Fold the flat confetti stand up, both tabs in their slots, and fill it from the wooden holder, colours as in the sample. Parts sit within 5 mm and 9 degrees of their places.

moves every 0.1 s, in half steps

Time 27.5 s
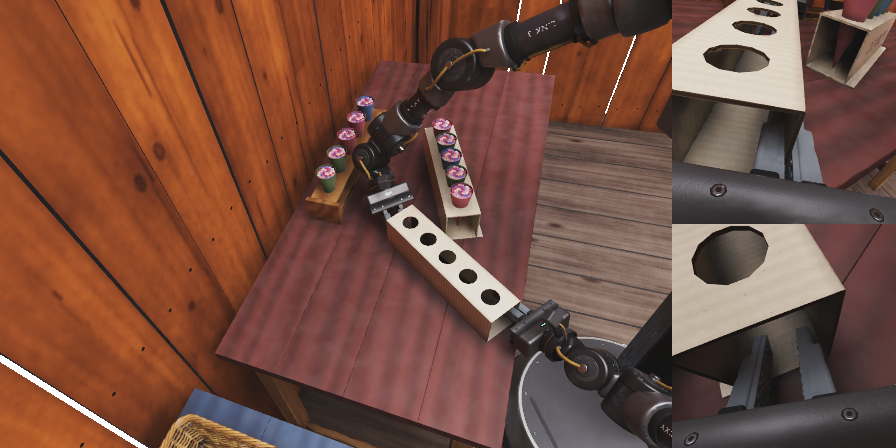C549 R514722424528563428407499463021e546628458 L557714377447520582584502554002e601659274

L497526503
hold
hold
hold
L497516503
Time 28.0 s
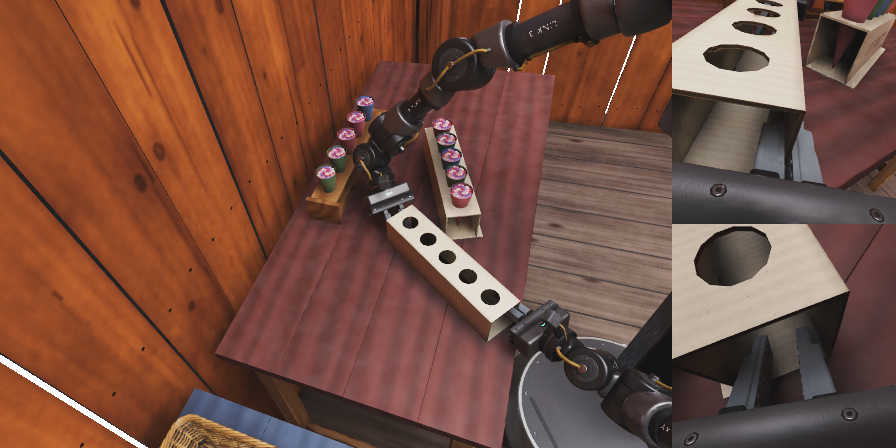C549 R514722424528563428407499463021e546628458 L557714377447519582584502554002e601659274

L497506503
L497502503
L499498504
L500498504
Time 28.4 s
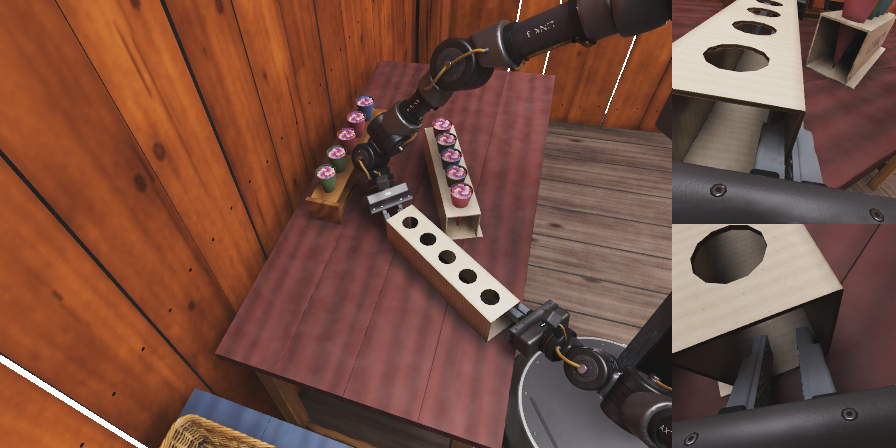C549 R513722425528563428407499463021e546627458 L557714377447520582584501554002e600659274

L502500505
hold
hold
hold
L500502504
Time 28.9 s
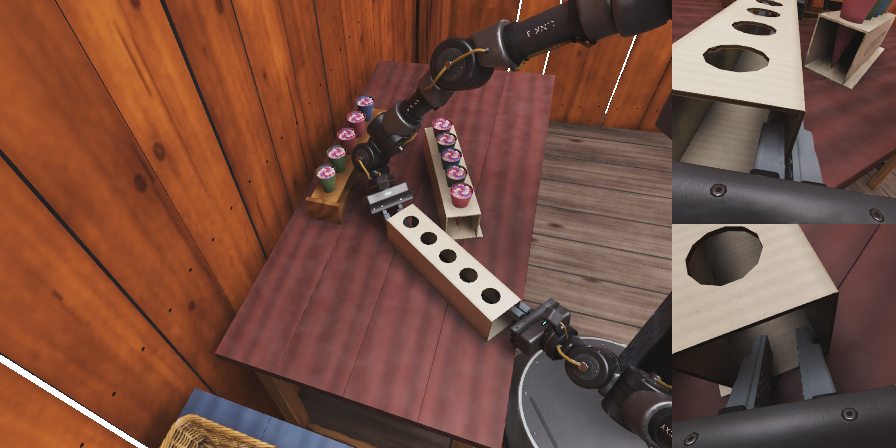C549 R513722425528563428407499463021e546627458 L558714377447520582584501554002e600659274

L504502506
L502504505
L499506504
L497510503
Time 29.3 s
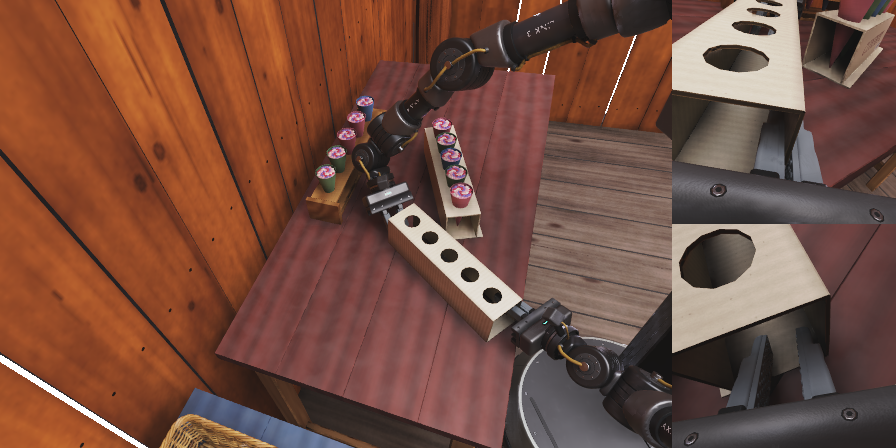C549 R513722425528563428407499463021e546627458 L559714378447519582584502554002e601660274

L497510503
hold
L497510503
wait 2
L497506503
L497504503
L496504500
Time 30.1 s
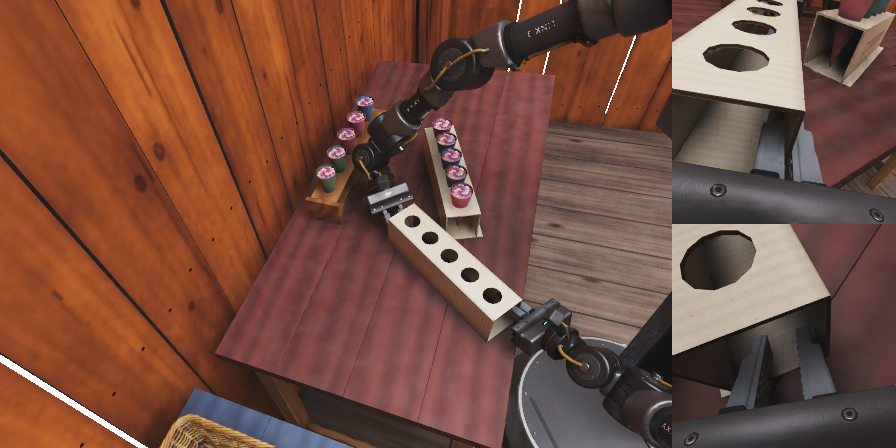C549 R513722424528563428407499463021e546628458 L559714378447520582584501554002e601660274

hold
L494504500
hold
L492504499
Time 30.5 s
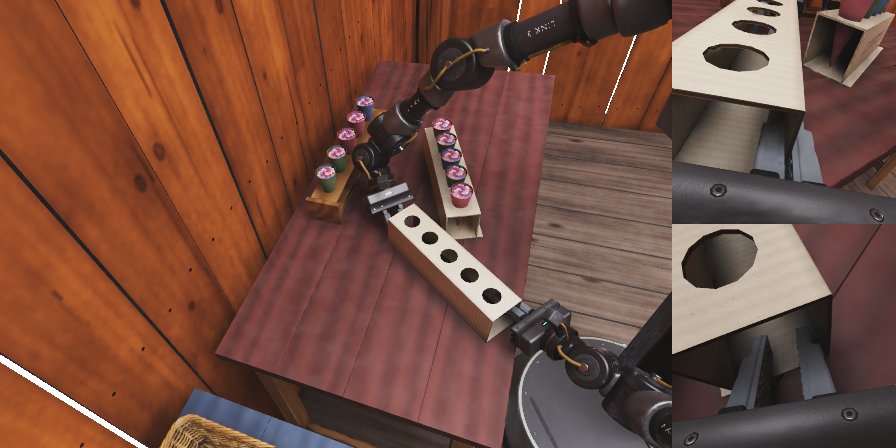C549 R513722425528563428407499463021e546628458 L558714378447520583584501554002e601660274

hold
L492506499
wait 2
L497508503
L497510503
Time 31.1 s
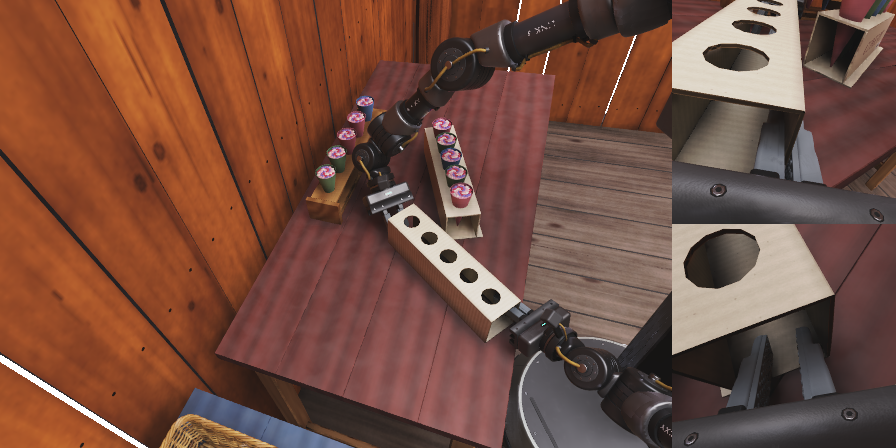C549 R513722425528563428407499463021e546628458 L558714377447520583584501554002e601659274

L497512503
hold
hold
L497506503
L497502503
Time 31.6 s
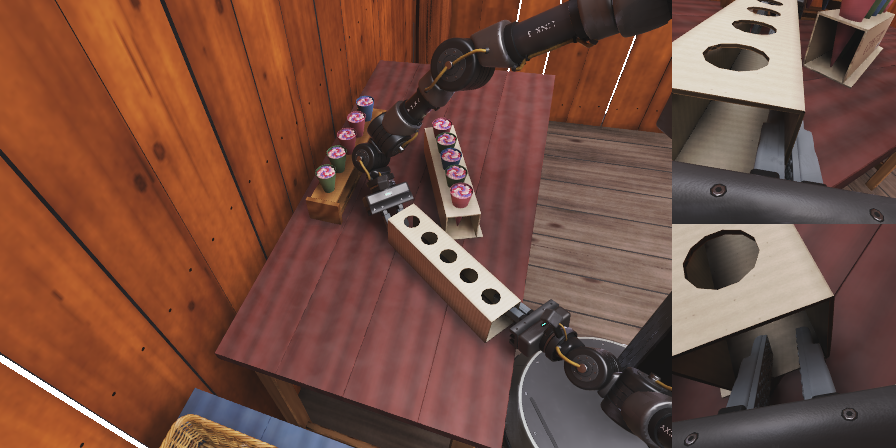C549 R513722424528563428407499463021e546628458 L558714377447520583584501554002e601659274

L497498503
L497496503
hold
L496500500
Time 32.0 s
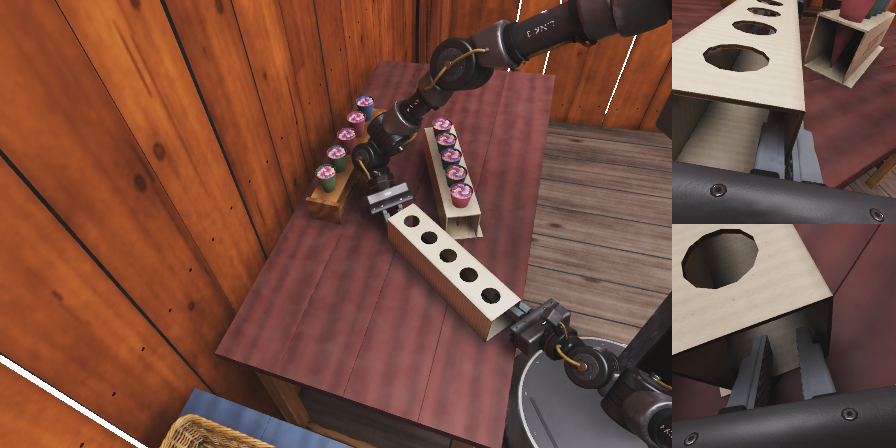C549 R513722425528563428407499463021e546627458 L558714377447520583584501554002e600659273

L496502500
L497504501
hold
L497504503496500500500
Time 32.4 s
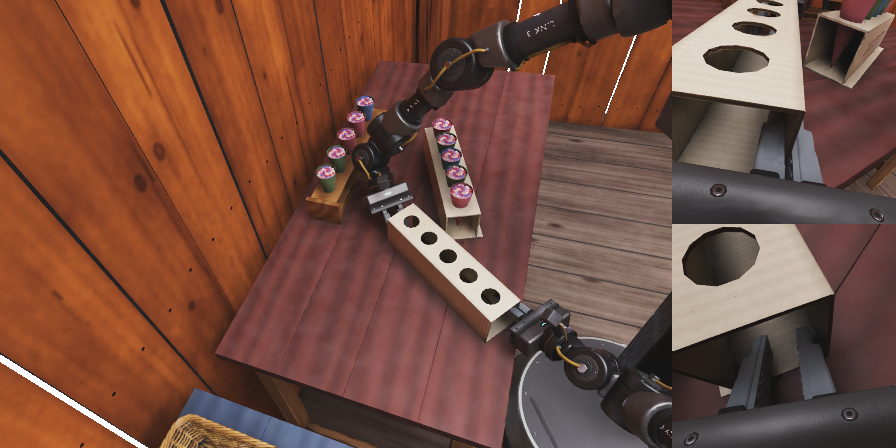C549 R513722425528563428407499463021e546627458 L558714377447520583584502554002e601659274

L497502503
hold
hold
L497504501
L497506501
